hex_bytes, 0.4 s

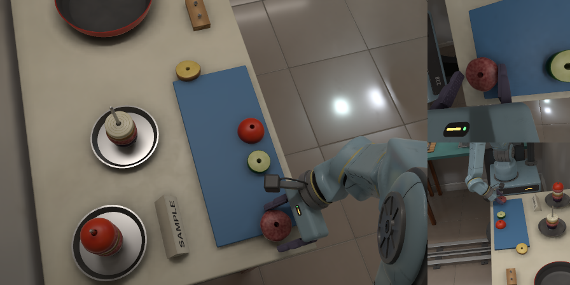R 125 750 158, -62 76 -17, -27 0 96, 67. Camera 778, 2 93 36, 100 -2 0

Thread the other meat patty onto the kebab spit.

8008008008008008003F8
